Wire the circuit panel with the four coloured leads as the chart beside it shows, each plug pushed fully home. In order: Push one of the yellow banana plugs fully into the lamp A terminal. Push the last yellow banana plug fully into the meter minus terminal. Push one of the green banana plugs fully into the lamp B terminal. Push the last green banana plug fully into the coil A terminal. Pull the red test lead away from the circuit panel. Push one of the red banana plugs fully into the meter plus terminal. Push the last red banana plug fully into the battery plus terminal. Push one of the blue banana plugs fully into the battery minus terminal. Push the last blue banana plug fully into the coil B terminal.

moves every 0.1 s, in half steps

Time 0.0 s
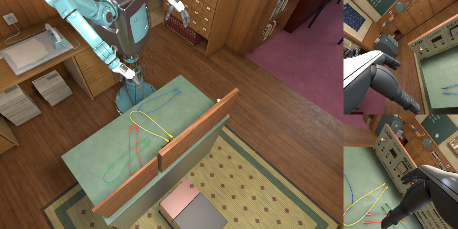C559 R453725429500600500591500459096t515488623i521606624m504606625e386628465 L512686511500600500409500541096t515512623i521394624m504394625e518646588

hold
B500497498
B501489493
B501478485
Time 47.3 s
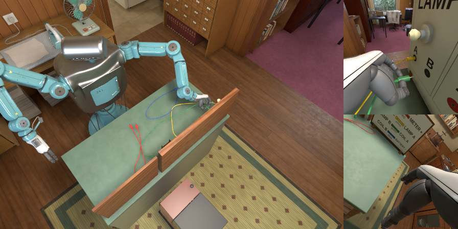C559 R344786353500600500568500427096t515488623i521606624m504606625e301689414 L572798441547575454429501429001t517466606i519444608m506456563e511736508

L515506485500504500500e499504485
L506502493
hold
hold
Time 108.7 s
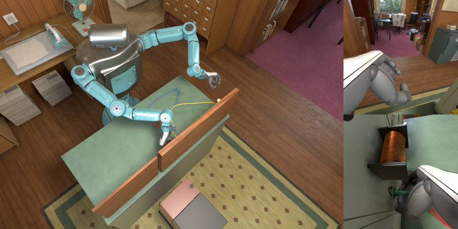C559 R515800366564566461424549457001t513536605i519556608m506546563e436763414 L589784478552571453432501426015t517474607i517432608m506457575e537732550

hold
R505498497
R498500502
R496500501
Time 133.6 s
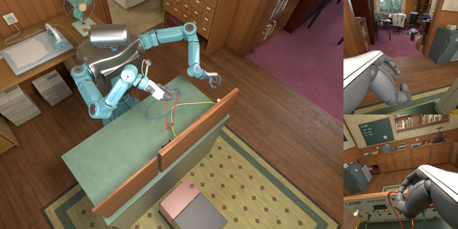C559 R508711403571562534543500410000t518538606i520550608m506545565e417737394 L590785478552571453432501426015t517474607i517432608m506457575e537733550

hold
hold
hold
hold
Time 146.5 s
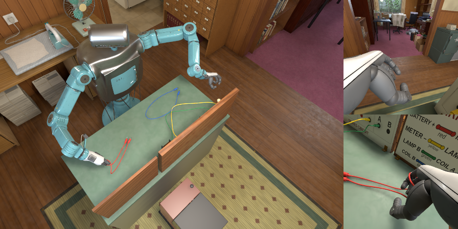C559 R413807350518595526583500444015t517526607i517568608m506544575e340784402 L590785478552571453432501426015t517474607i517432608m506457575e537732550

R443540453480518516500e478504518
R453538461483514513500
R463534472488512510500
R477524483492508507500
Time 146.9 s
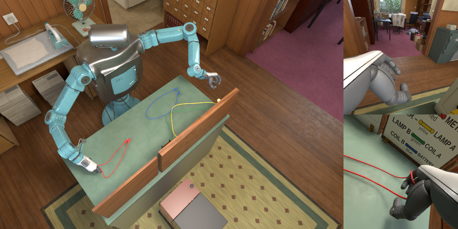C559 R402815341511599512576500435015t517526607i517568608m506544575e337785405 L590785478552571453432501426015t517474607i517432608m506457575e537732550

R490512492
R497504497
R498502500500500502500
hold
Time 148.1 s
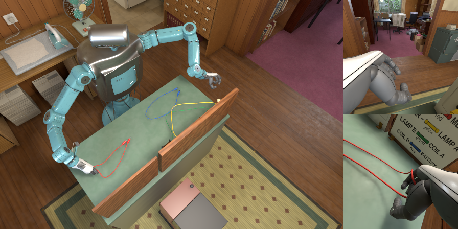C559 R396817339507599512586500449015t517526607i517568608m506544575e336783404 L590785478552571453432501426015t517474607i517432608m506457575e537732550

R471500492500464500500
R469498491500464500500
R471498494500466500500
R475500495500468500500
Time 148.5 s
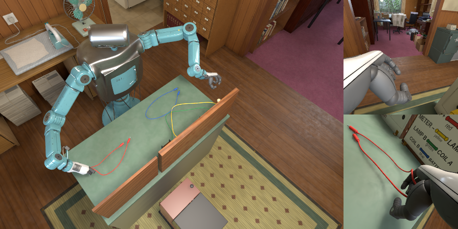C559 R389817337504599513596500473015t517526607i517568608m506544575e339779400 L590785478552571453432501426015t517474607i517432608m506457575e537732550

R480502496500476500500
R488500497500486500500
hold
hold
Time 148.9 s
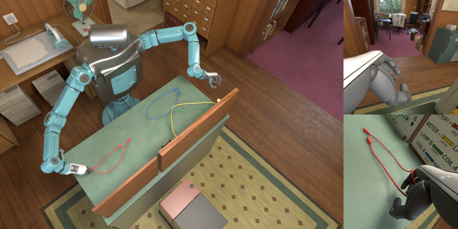C559 R387817337503599514599499485015t517526607i517568608m506544575e341778397 L590785478552571453432501426015t517474607i517432608m506457575e537732550

hold
hold
hold
hold
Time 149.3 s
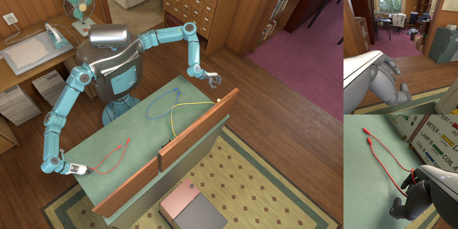C559 R387817337503599514599499485015t517526607i517568608m506544575e341778397 L590785478552571453432501426015t517474607i517432608m506457575e537732550

hold
hold
hold
hold
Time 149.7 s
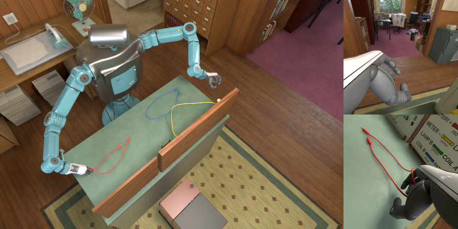C559 R387817337503599514599499485015t517526607i517568608m506544575e341778397 L590785478552571453432501426015t517474607i517432608m506457575e537732550

hold
Rt500499503i500502504m500500502
Rt501491511i499512513m499503517
Rt501477517i501526517m498519539
Rt500467513i503529511m498551545
Rt498472505i505522502m499554531
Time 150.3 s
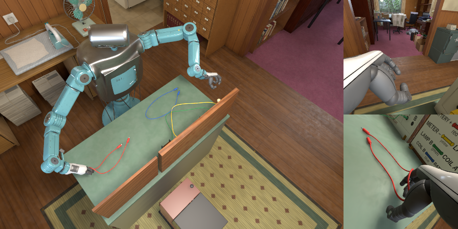C559 R387817337503599514599499485059t518504624i518595626m504563615e341778397 L590785478552571453432501426015t517474607i517432608m506457575e537732550

Rt497484500i504511499m500536511
Rt498494499i502505499m500520501
hold
Rm500506499
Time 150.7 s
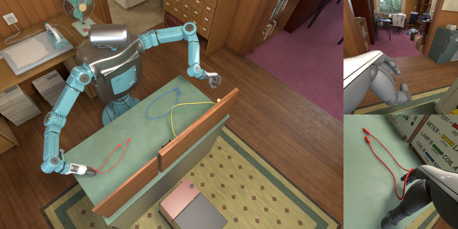C559 R387817337503599514599499485096t515488623i521606624m504604626e341778397 L590785478552571453432501426015t517474607i517432608m506457575e537732550

hold
hold
hold
hold
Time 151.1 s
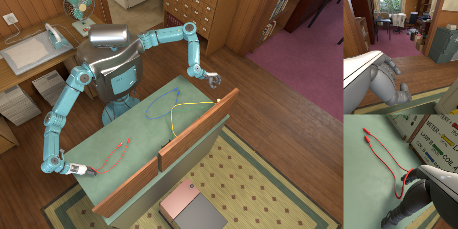C559 R387817337503599514599499485096t515488623i521606624m504606625e341778397 L590785478552571453432501426015t517474607i517432608m506457575e537732550

hold
hold
hold
hold
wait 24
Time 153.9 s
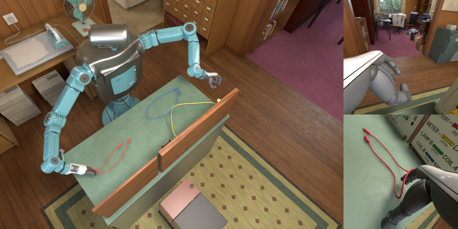C559 R387817337503599514599499485096t515488623i521606624m504606625e341778397 L590785478552571453432501426015t517474607i517432608m506457575e537732550

R498496498
R499488496
R498466491498500502500
R497444487496500501500
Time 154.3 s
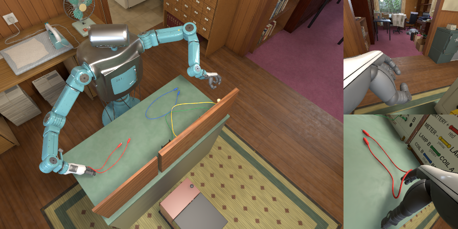C559 R386812335502599513599500485096t515488623i521606624m504606625e342776396 L590785478552571453432501426015t517474607i517432608m506457575e537732550

R497424487494500501500
R496414489494500501500
R497416493494500501500
R498430498496500501500
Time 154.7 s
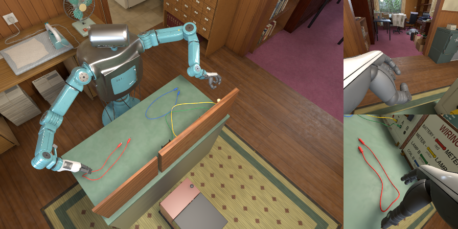C559 R386795333501600508599500485096t515488623i521606624m504606625e341769394 L590785478552571453432501426015t517474607i517432608m506457575e537732550

R500454500496500501500
R500476500
R500490500
hold
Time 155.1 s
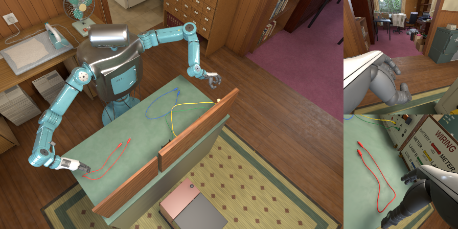C559 R386790333501600507599500485096t515488623i521606624m504606625e341767393 L590785478552571453432501426015t517474607i517432608m506457575e537732550

hold
hold
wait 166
Rm500498500
Ri498500500m500480499
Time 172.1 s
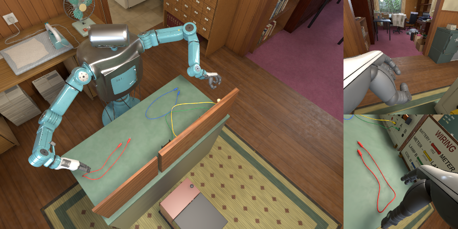C559 R386790333501600507599500485096t515488623i521606624m504606625e341767393 L590785478552571453432501426015t517474607i517432608m506457575e537732550

Ri496500500m500456486
Ri495500500m501446463
Ri496500500m502460457
Rm502483469
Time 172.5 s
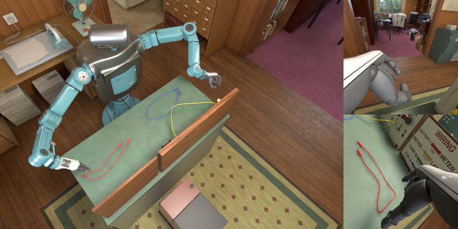C559 R386790333501600507599500485073t515488623i516605624m505548592e341767393 L590785478552571453432501426015t517474607i517432608m506457575e537732550

Rm501496487
Rm500498493
Rm500499495
hold
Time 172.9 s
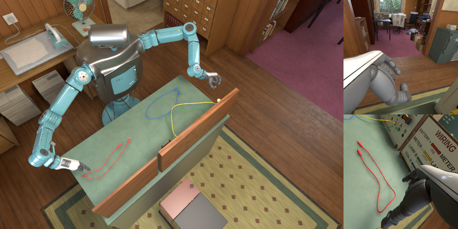C559 R386790333501600507599500485071t515488623i515606624m506543576e341767393 L590785478552571453432501426015t517474607i517432608m506457575e537732550

hold
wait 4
R505502503502500500500t500505501i500494501
R512504509504500499500t500511502i500488502
R530510523511502498500t500514501i500484499
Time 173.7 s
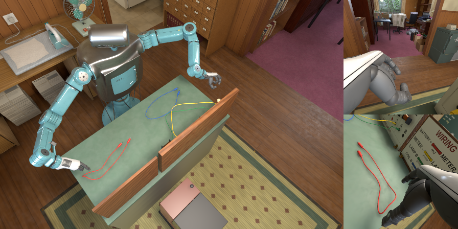C559 R387790334501600508599500485063t515493624i516599625m506543574e341767393 L590785478552571453432501426015t517474607i517432608m506457575e537732550

R549516537517502497500t500512497i500486493
R565522549523502497500t500510493i500488486
R574524557526504495500t500510486i501489485
R577526561528504494500t500510485i501490490
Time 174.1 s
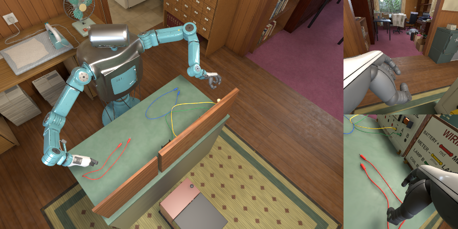C559 R400795344504597523598500483037t516509618i516580612m506543574e344773393 L590785478552571453432501426015t517474607i517432608m506457575e537732550

R579528562528502494500t501511489i501490496
R579526560528502494500t501512494i501491499
R579526560528504494500t501510498i501495500
R579526560528504494500t499499499i500497499
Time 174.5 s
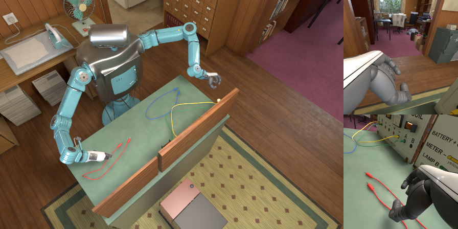C559 R417800358508590542598500480018t517523607i517569608m506543574e351781395 L590785478552571453432501426015t517474607i517432608m506457575e537732550

R577528559528504494500t499499499i500496498m500500498
R575532559526502493500t500499500i500499500m500501500
R571538558526502493500t501502500
R562542554524504495500t501504500m500500501
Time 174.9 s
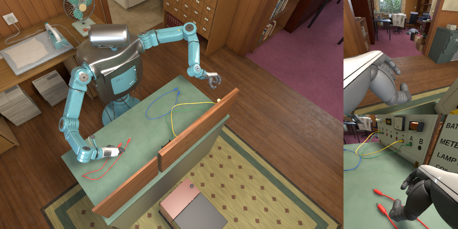C559 R431805370513581557598500479018t516522606i517567607m506544574e358790398 L590785478552571453432501426015t517474607i517432608m506457575e537732550

R551548548522504494500t500502499i500498499
R535550538517502496500t500501500i500501500
R521544527513502497500t500501500i500501500
R509530514
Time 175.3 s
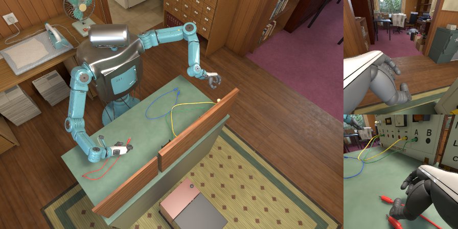C559 R441816380517571569597500477015t517525606i517567607m506543574e362796402 L590785478552571453432501426015t517474607i517432608m506457575e537732550

R505516507504500499500
R502508502
R500502500500500500500
hold
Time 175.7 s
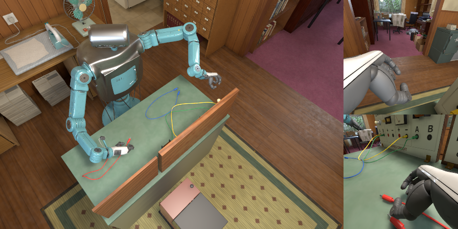C559 R442818381517569570597500477014t517526606i517568607m506543574e363798403 L590785478552571453432501426015t517474607i517432608m506457575e537732550

hold
R502504509
R504508519
R507518532
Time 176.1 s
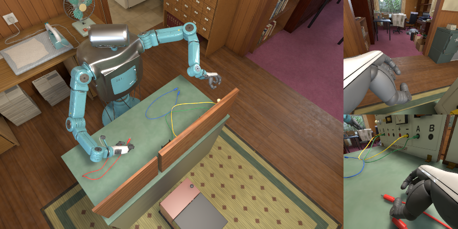C559 R442819383517570570597500476014t517526606i517568607m506543574e362798404 L590785478552571453432501426015t517474607i517432608m506457575e537732550

R510524539
R508528530
R505528515
R501522506
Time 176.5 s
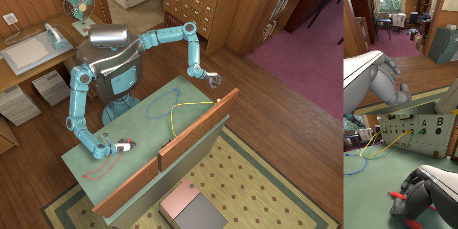C559 R444824389517570570597500476014t517526606i517568607m506543574e361802408 L590785478552571453432501426015t517474607i517432608m506457575e537732550

R500512502
hold
R500504500t500500501
hold
hold
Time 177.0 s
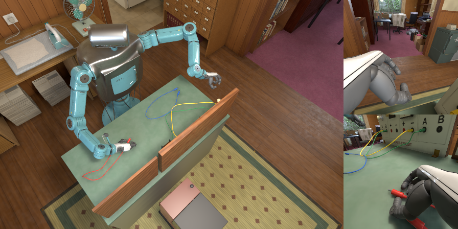C559 R444825389517570570597500477014t518526606i518568607m506543574e361802409 L590785478552571453432501426015t517474607i517432608m506457575e537732550

Rt500505500i500495500
hold
hold
Ri500496500
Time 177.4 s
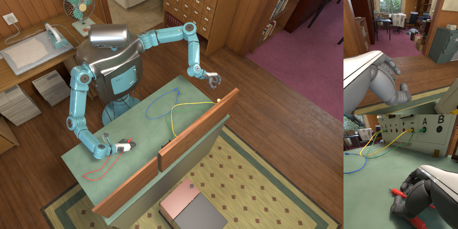C559 R444825389517570570597500476008t518530606i518564607m506543574e361802409 L590785478552571453432501426015t517474607i517432608m506457575e537732550

Ri500496500
Rt499502500i500496500
Rt499503500i500496500
R500504500t499504500i500496501
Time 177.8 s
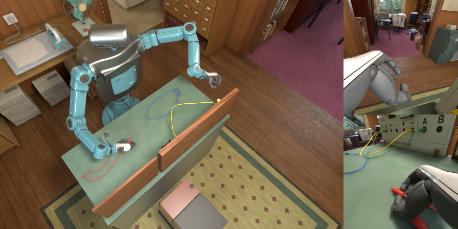C559 R444826389517570570597500476004t518532606i518559607m506543574e361802409 L590785478552571453432501426015t517474607i517432608m506457575e537732550

Ri500496501
Rt500502499i501498499
Rt500506497i501494497m500500497
Rt501511494i502490494
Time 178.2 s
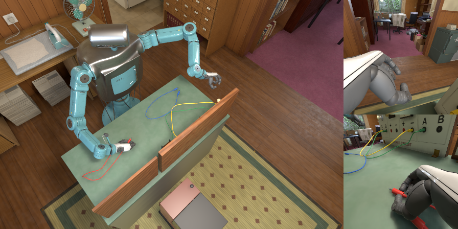C559 R444826389517570570597500476002t518534606i519558607m506544573e361802409 L590785478552571453432501426015t517474607i517432608m506457575e537732550

R500502500m500500497
R500496500i502490495m500500497
R503482495502506502500m500500497
R510462490500516502500t500509497i501492496m500500497
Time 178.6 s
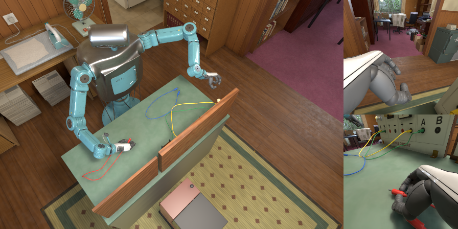C559 R445823388519570569596501473001t518534605i519557608m506545572e361802408 L590785478552571453432501426015t517474607i517432608m506457575e537732550

R517450485500526502500t500506498i501495497m500500497
R524448485501534504500t500505499i501495498m500500497
R528450485501538504500m500500497
R531452488501540504500t500506498m500500497
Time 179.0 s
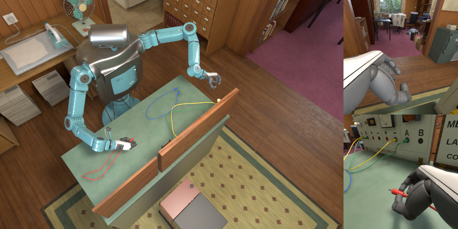C559 R451812385533570563587504450002t518534606i519557608m506545570e359800408 L590785478552571453432501426015t517474607i517432608m506457575e537732550

R531456488501540504500t500507497i501493496m500500497
R531458488501540504500t500509496i501492495m500500497
R531460490503540505500t501509496i502491495m500500497
R531462490503538503500t501510495i502490494m500500497
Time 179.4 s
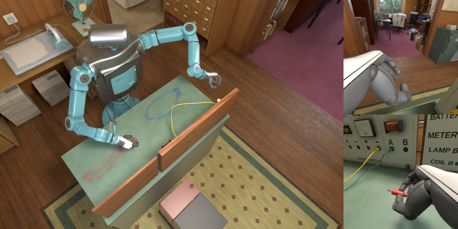C559 R458804382548571552568507427001t517535606i519557608m506546566e360800407 L590785478552571453432501426015t517474607i517432608m506457575e537732550

R531464490503538503500t502511495i502489494m500500497
R533464491503540505500
R532466493503540505500m500499498
R532466493503540503500
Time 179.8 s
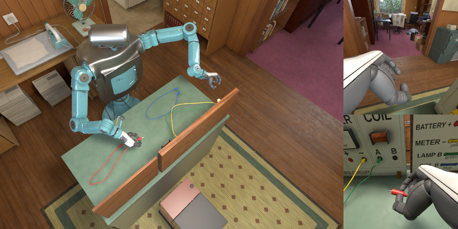C559 R465796380559572538545511411001t517535606i518557608m506545563e367800405 L590785478552571453432501426015t517474607i517432608m506457575e537732550

R533466491503540503500
R533466491503540503500
R532468493505538503500
R530470492505536503500
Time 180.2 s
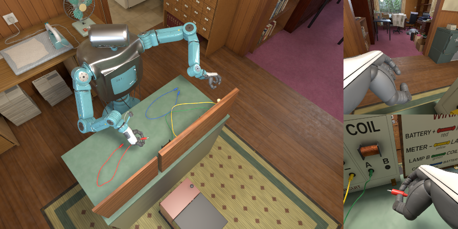C559 R472789377566572522517514403001t517535606i518557608m506545563e380800404 L590785478552571453432501426015t517474607i517432608m506457575e537732550

R524476493503530503500t501507497i501492496
R515484497502520500500t501505498i501495497
R508492500500510500500
hold
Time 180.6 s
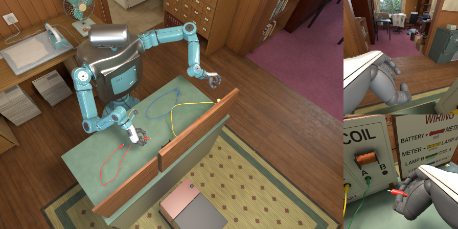C559 R475786376568572514504516401001t517535606i518557609m506545563e389798404 L590785478552571453432501426015t517474607i517432608m506457575e537732550

hold
R500500500500500500500
hold
B500503500
B500513500
B500527500
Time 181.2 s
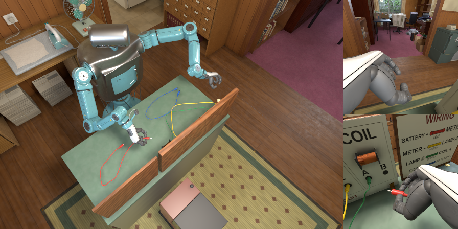C559 R476786377568572515504516401001t517535606i518557609m506545563e390798405 L591784479552571453432501426015t517474607i517432608m506457575e539732551

B499541500
B499551500
B499556499
B500558499
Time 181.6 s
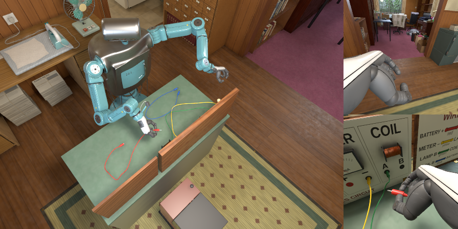C559 R492786393568572514504516401001t517535606i518557609m506545563e405798420 L607785494552571453432501426015t517474607i517432608m506457575e554732566

B500556500
B499550500
B499542500
B500530500
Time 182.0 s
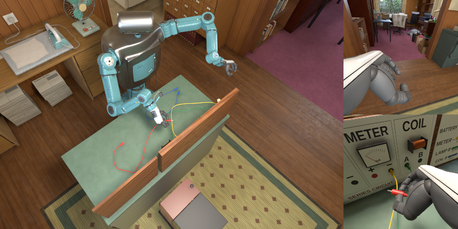C559 R509786409568572514504516401001t517535606i518557609m506545563e422798436 L623785510552571453432501426015t517474607i517432608m506457575e571732582

B500516500
hold
hold
hold
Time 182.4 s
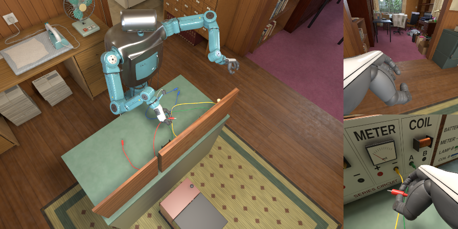C559 R511786411568572514504516401001t517535606i518557609m506545563e425798439 L626785512552571453432501427015t517474607i517432608m506457575e574732585

hold
hold
hold
hold
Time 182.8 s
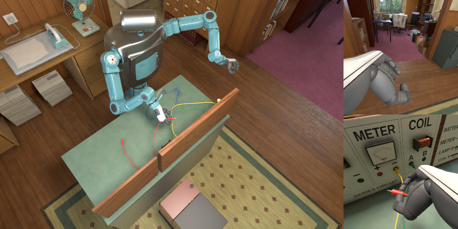C559 R511786411568572514504516401001t517535606i518557609m506545563e425798438 L626785512552571453432501426015t517474607i517432608m506457575e573732584

hold
hold
hold
hold
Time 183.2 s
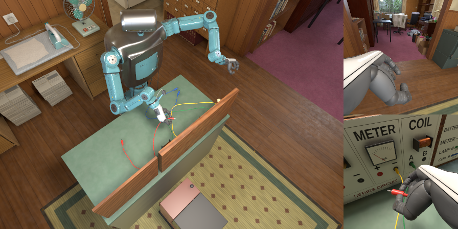C559 R511786411568572514504516401001t517535606i518557609m506545563e425798439 L626785512552571453432501426015t517474607i517432608m506457575e574732584

hold
hold
R502502498500504500500
R506504499502508500500
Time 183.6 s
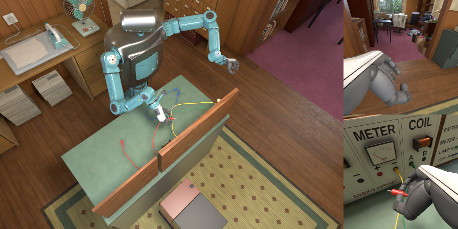C559 R512786411568572514503516401001t517535606i518557609m506545563e425798439 L626785512552571453432501426015t517474607i517432608m506457575e574732584

R517510497502518500500
R526516495504528501500
R532520495504536501500
R534520495504538501500
